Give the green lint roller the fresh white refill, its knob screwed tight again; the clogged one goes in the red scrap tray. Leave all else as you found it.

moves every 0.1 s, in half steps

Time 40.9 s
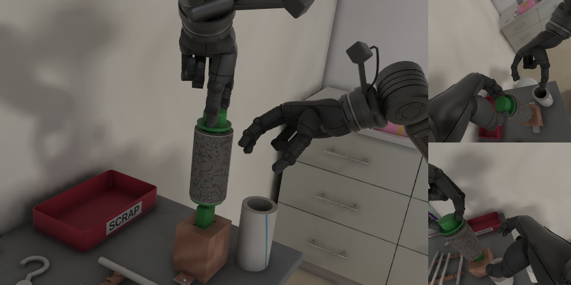C523 R529576426435567464452500587069t515505625i524589626m506589625r490540566l478539560e631588452 L509557414500600500487500401027t514474624i524432626m506433625r490457556l478458551e518478321

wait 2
L502498500
Lt501489497i499506498m500505498
L502498502500502500500t500499500i500501500m500501500
L502498502500514500500t500501500i500499500m500499500
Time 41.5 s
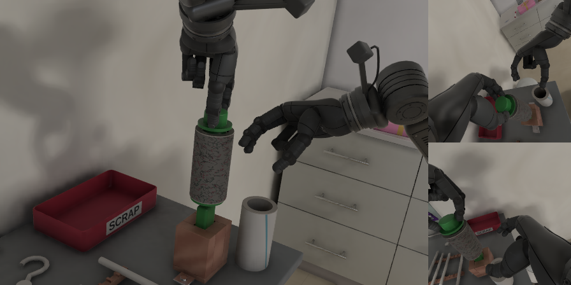C523 R530576426435567464452500587069t515505625i524589626m506589625r490540566l478539560e631588452 L509557414500600500486500401028t515475625i524431625m506433625r490457556l478458551e518478321

L502498500500534500500t500501500i500498500m500498500
L502498500500558500500t500501500i500498500m500497500
L502498500500584500500t500502500i500497500m500497500
L502498500500604500500t499506499i500496500m500495500r500501502l500501501
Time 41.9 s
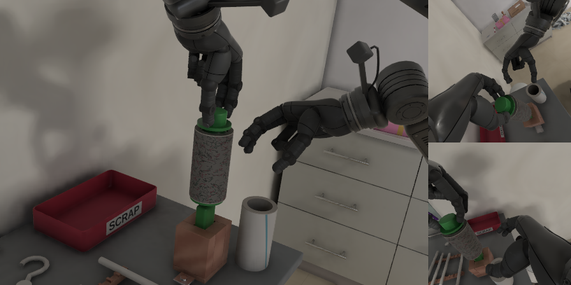C523 R530576426435567464452500587069t515505625i524589626m506589625r490540566l478539560e631588452 L509557415500600500452499412033t516477625i524429626m506430625r490457556l478458551e512489323

L502498500500612500500t499505500r500502506l501503503
L502498500500612500500t500503500r500501504l501502506
L504498500500612500500r500503504l501501504
L504498500500612500500t500499500r500502504l500500502
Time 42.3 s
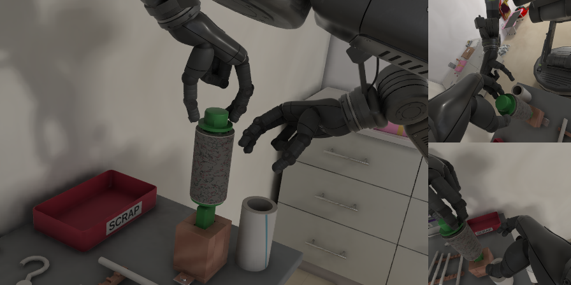C523 R529576426435567464452500588069t515505625i524589626m506589625r490540566l478539560e631588452 L508557415500600501404500471041t515482625i524426626m506426625r490459561l479460556e511501340

L504498500498612502500l500500502
L504498498498606502500
L504498498498592502500r500500502
L504498498498582502500l500500502e545488568
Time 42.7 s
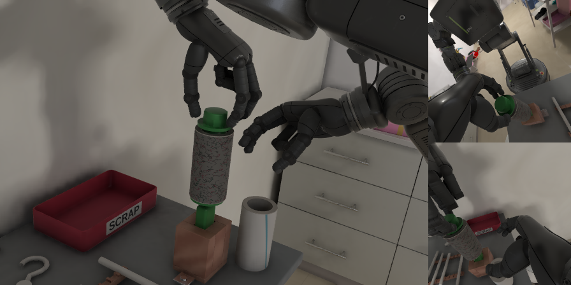C523 R530576426435567464452500588069t515505625i524589626m506589625r490540566l478539560e631588452 L509557415501600501409500541040t515481625i524426626m506426625r490461564l478460558e518505359

L502498500498580502500r500499501e559460567
L502496500500586502500r500499501e561446559
L502496498500594502500
L502494496500602500500l501501501e518476512
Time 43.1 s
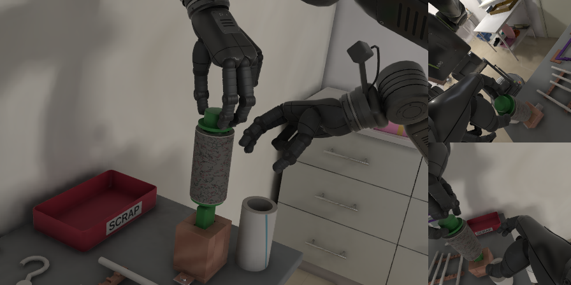C523 R530575426435567464452500587069t515505625i524589626m506589625r490540566l478539560e631588452 L509557415500600501447500585040t515481625i524426626m506426625r490460566l478460559e528496369

L500500496498608500500e496492488
L498500498500612500500
L500496500502612500500
L502498498500612500500
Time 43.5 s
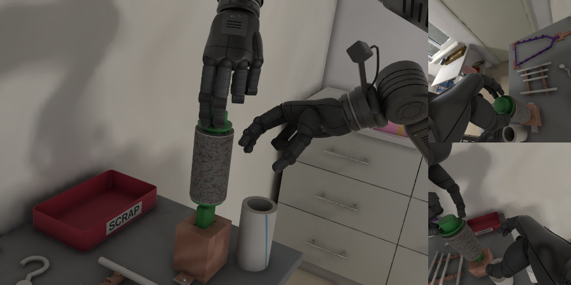C523 R530576426435567464452500587069t515505625i524589626m506589625r490540566l478539560e631589452 L509557415501600500521500598040t515481625i524426626m506426625r490460566l479461560e527492365

L502496498500610502500
L500498498500610500500
L502498498500612500500
L502498498500610500500
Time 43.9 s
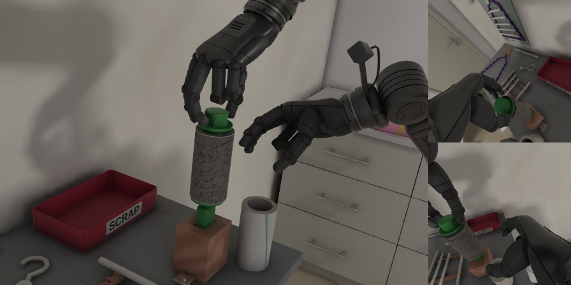C523 R530576426435567464452500587069t515505625i524589626m506589625r490540566l478539560e631589452 L509557415500600500583500556040t515481625i524426626m506426625r490460566l479461560e524484354

L502498498500610500500
L502498498500610500500
L502498498500612500500
L500498498500610500500
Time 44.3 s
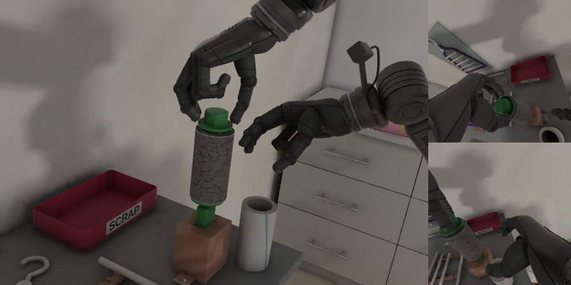C523 R530576426435567464452500587069t515505625i524589626m506589625r490540566l478539560e631589452 L509557415500600499598500482040t515481625i524426626m506426625r490460566l479461560e517483337

L500498498500606500500e469524400
L500498498500594500500
L500498498502574500500
L500498498502542500500
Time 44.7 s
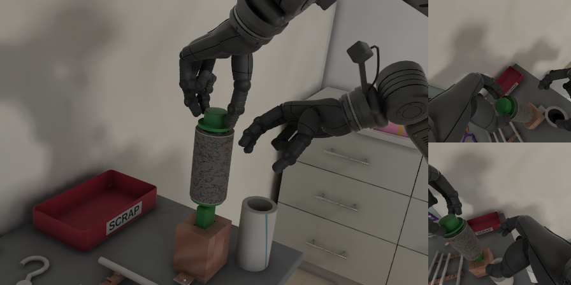C523 R530576426435567464452500587069t515505625i524589626m506589625r490540566l478539560e631588452 L509557415500600500567500426040t515481625i524426626m506426625r490460566l479461560e512488321

hold
hold
L504500500t500499500i500501500
Lt500494500i500506500m500505500
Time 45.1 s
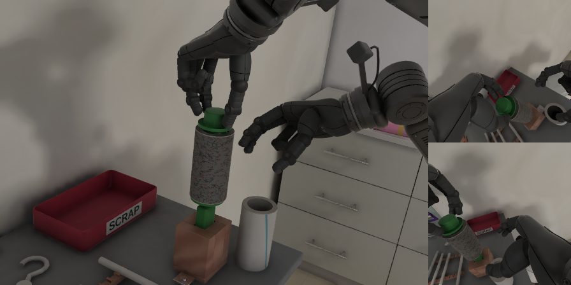C523 R530576426435567464452500587069t515505625i524589626m506589625r490540566l478539560e631588452 L509557415499600500562501421040t515481625i524426626m506426625r490460566l479461560e512489319

hold
Lt500495500i500506500m500505500
Lt500495500i500506500m500505500
Lt500500499i500501500m500505500
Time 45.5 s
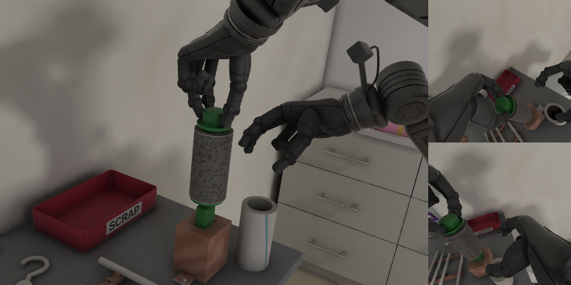C523 R530576426435567464452500587069t515505625i524589626m506589625r490540566l478539560e631588452 L509557414500600500562500421030t515476625i524432626m506432625r490460566l479461560e512489319

Lt500498499i500502499m501500500
Lt501489497i499505498m500502498r500500499l500499498
Lt501480496i499508498m500505498r500500497l500500497
Lt502478494i499510497m499509497l501500497
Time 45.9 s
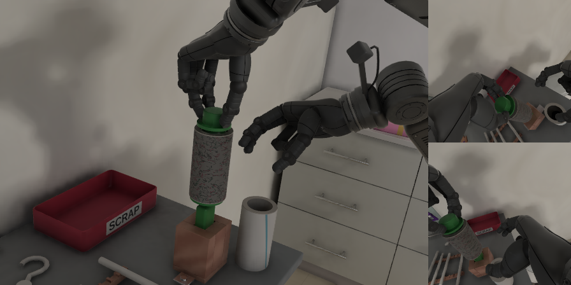C523 R530576426435567464452500587069t515505625i524589626m506589625r490540566l478539560e631588452 L509557414500600500562500421027t515474624i524432625m506432625r490460564l479461558e512489319

Li499511497r500500497l501500497
L502498500500488500500i498512497r500500497
L502498500500466500500r500500497l500500498
L502498500500436500500r500500497l500500498e516472552
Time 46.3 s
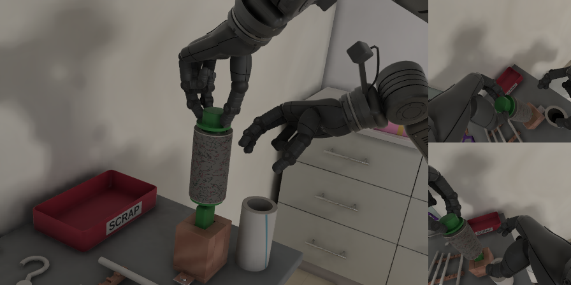C523 R530576426435567464452500587069t515505625i524589626m506589625r490540566l478539560e631588452 L509557414500600500573500431026t515474624i524433625m505433625r490460561l479461555e512488321

L502496500500408498500
L502496502500392500500r500499497l500499498
L502498502498388500500
L502498500498388500500e537490604
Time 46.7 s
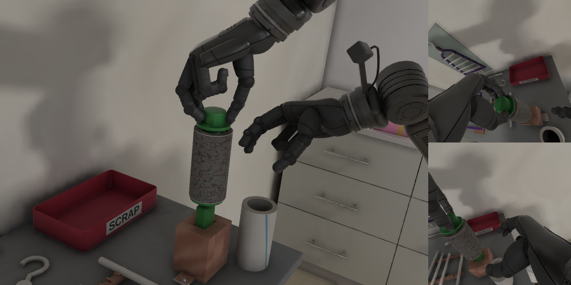C523 R530576426435567464452500587069t515505625i524589626m506589625r490540566l478539560e631589452 L509557415501600500600499497026t514474624i524433625m505433625r490459558l479460553e517483338

L502496500500388500500r499499498l500499498
L502496498500388502500
L502498498500388500500
L500498498500388500500r500498499l500499500
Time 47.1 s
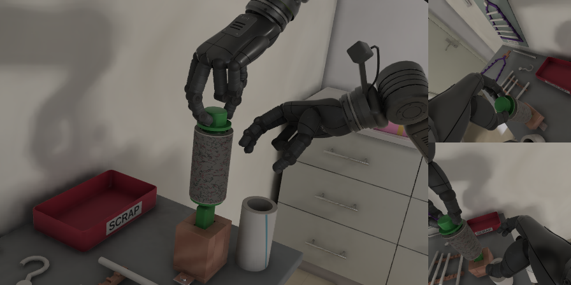C523 R530576426435567464452500588069t515505625i524589626m506589625r490540566l478539560e631589452 L509557415500600500573500568026t514474624i524433625m505433625r490458556l478459551e524485355

L500498500500388500500
L500496498500388500500
L502498498500390500500e510544544
L500498498500388500500e518528536
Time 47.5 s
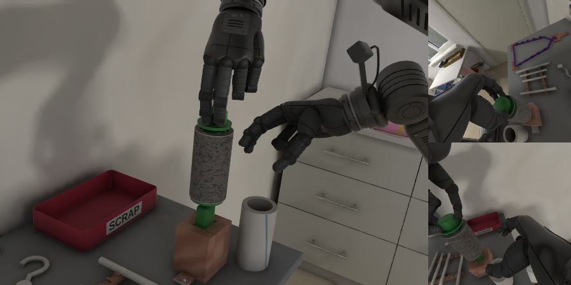C523 R530576426435567464452500587069t515505625i524589626m506589625r490540566l478539560e631589452 L509557415500600500505500600026t514474624i524433625m505433625r490457556l478458551e526494366

Re502500500 L500498498500388500500e520514532
L500496498502388500500e510514518
L502498500502388500500
L500496498502390500500e458530462
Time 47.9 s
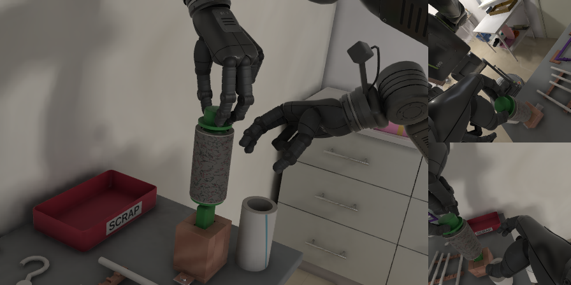C523 R530576426435567464452500587069t515505625i524589626m506589625r490540566l478539560e631589452 L509557415500600500433500575026t514474624i524433625m505433625r490457556l478458551e528497369

L500498496500388500500t504481495
L500498494500388500500e443508421
L502498496500388500500
L502496498502388500500
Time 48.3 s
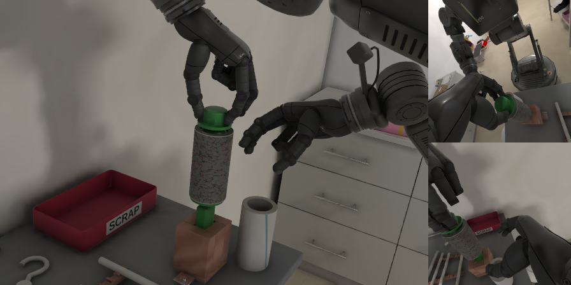C523 R530576426435567464452500587069t515505625i524589626m506589625r490540566l478539560e631589452 L509557414500600499400500507026t515474624i524433625m505433625r490457556l478458551e517499355

L502496500502388500500
L502498498502388500500
L502498498502386502500e485464388
L502498498502388502500e495464398
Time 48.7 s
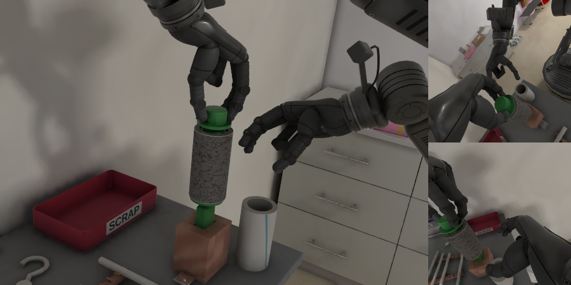C523 R530576426435567464452500587069t515505625i524589626m506589625r490540566l478539560e631589452 L509556415500600499424499435026t515474624i524433625m505433625r490457556l478458551e512492334

L502496500502388502500
L502498498502398500500e521446442
L504496500502412500500e530442468
L504496500502442500500
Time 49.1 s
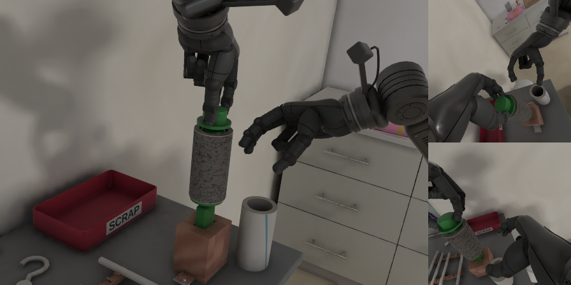C523 R530576426435567464452500587069t515505625i524589626m506589625r490540566l478539560e631589452 L509556414500600500481500402026t515474624i524433626m505433625r490457556l478458551e516481321

L502496500500472500500
L502498500500492500500
hold
hold
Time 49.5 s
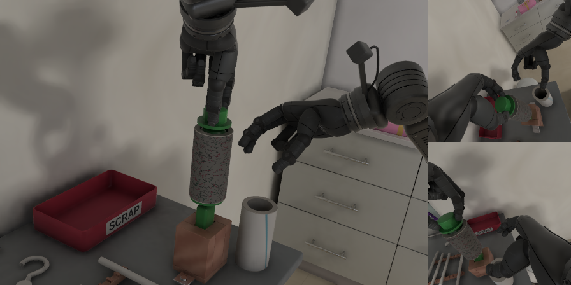C523 R529576426435567464452500587069t515505625i524589626m506589625r490540566l478539560e631589452 L509556414500600500487500401026t515474624i524433626m505433625r490457556l478458551e518478321

L502496500500504500500t502486497i499508498m500506498
L502498500500508500500t500496499i500502499m500502499
L502498500500526500500t500501500i500499500m500499500
L502498500500548500500t500501500i500499500m500498500
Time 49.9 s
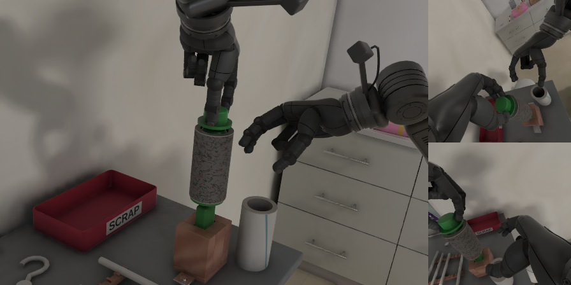C523 R530576426435567464452500587069t515505625i524589626m506589625r490540566l478539560e631589452 L509556414500600500475500403030t516476625i524431626m505432625r490457556l478458551e516480321

L502498500500576500500t500501500i500498500m500498500
L500498500500596500500t499502500i500498500m500497500
L502498500500610500500t499505500i500494500m500495500r500501502l500501501
L504498500500612500500r500502504l501502503
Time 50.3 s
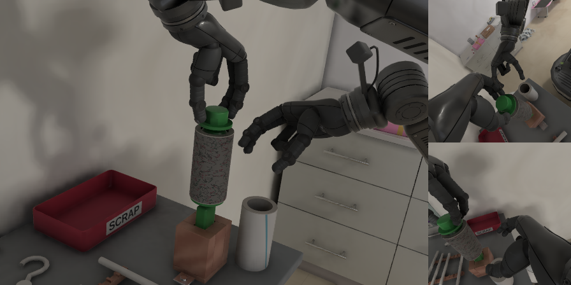C523 R529576426435567464452500588069t515505625i524589626m506589625r490540566l478539560e631589452 L508556414500600500421500439037t516479625i524427626m505428625r490458557l478459552e510495328

L504498500500612500500t499503500i500497500m501497500r500503505l501502506
L504498500500612500500r500501506l500500504
L504498500498612500500l500500502
L504498500498612502500r500500504l500500502
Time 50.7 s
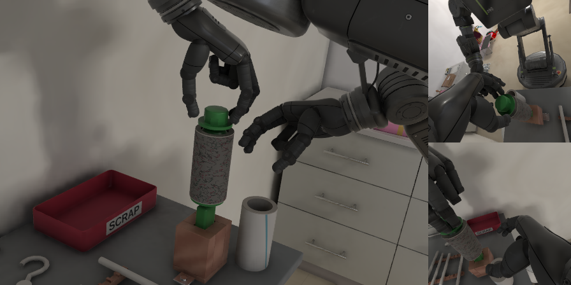C523 R530576426435567464452500588069t515505625i524589626m506589625r490540566l478539560e631589452 L509556415500600501401500511041t515481625i524425626m506426625r490459563l478460557e513503349

L504498500498598502500r500500502
L504498498498584502500t500499500r500500502e543494574
L502498498498578502500l500500501e553468568
Re500500500 L502496498500584502500e563448563
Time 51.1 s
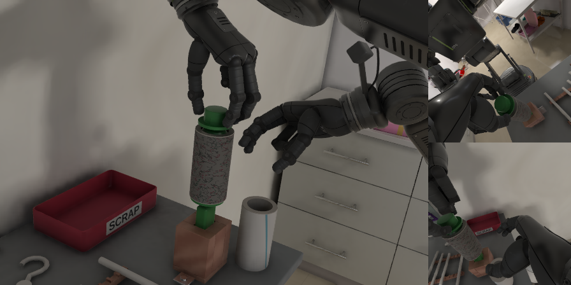C523 R530576426435567464452500587069t515505625i524589626m506589625r490540566l478539560e631589452 L509556415500600500424500565040t515481625i524425626m506426625r490459566l478460558e522502364

L502496498500592502500e554454551
Re502500502 L502498498500600500500e532470524
L500500498498606500500l501501501e504490500
L500494498500608500500
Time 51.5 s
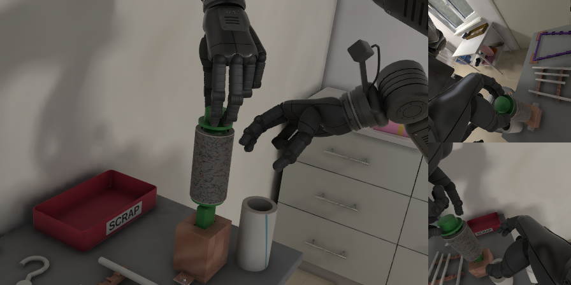C523 R530575426435567464452500587069t515505625i524589626m506589625r490540566l478539560e631588452 L509556415500600500483500599040t515481625i524425626m506426625r490459566l478461559e529495369

L500500496500612500500
L500496498502612500500
L502498498500610500500e484466454
L502498498500610500500
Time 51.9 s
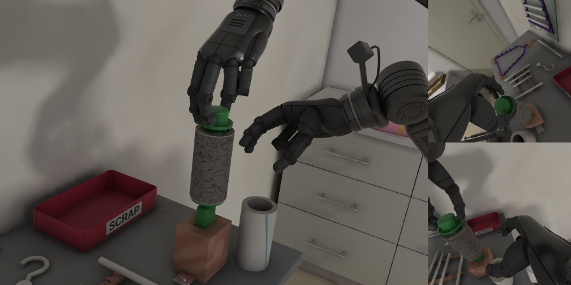C523 R530576426435567464452500587069t515505625i524589626m506589625r490540566l478539560e631588452 L509556415501600500557500582040t515481625i524425626m506426625r490459566l479461560e527487362

L500498498500610500500
L500496498500612500500
L502498498500610500500
L502498498502610500500
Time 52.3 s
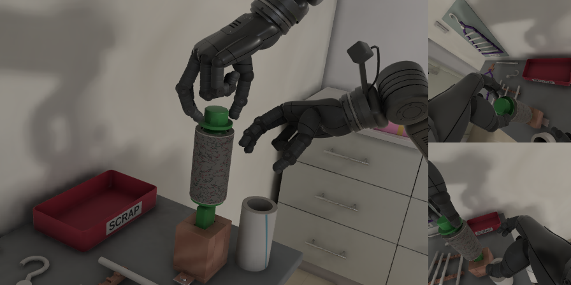C523 R530576426435567464452500587069t515505625i524589626m506589625r490540566l478539560e631588452 L509556415501600499598500518040t515481625i524425626m506426625r490459566l479461560e522482348

L502498498502610500500
L502498498500610500500e469508402
L502498498500610500500
L500498498500600500500
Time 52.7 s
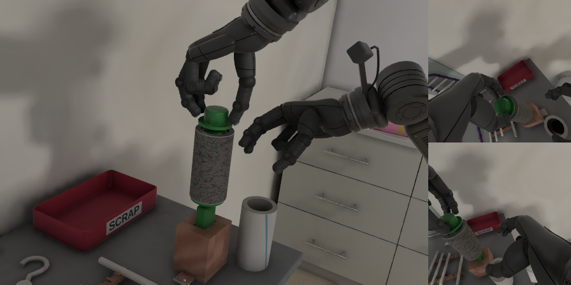C523 R530576426435567464452500587069t515505625i524589626m506589625r490540566l478539560e631589452 L509556415500600499584500445040t515481625i524425626m506426625r490459566l479461560e515484329

L500498498502584500500
L500498498502556500500
hold
L502498500500506500500
